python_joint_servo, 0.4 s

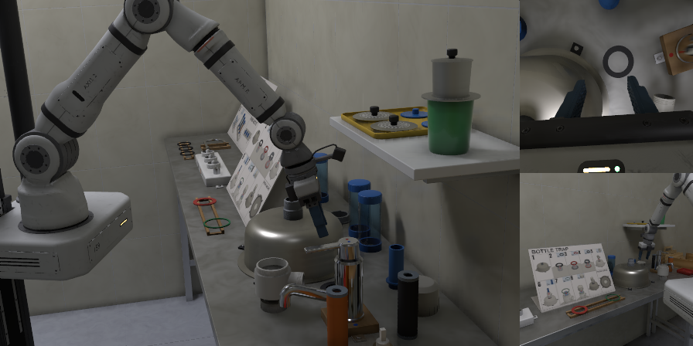R joints -4 37 104 2 23 -5, 660 41 941, 29 3 -96, 12 -99 1, 55. Torso joints 546. Base. Camera 789 -1272 1450, -19 94 -28, 98 18 -5
arm.servo_j([-0.065, 0.640, 1.808, 0.031, 0.393, -0.087])
arm.gripper.move(0.055)
torso.move(0.546)
base.move(0.000, 0.000, 0.000)

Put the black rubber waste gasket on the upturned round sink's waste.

arm.servo_j([-0.047, 0.672, 1.771, 0.007, 0.424, -0.025])
arm.gripper.move(0.088)
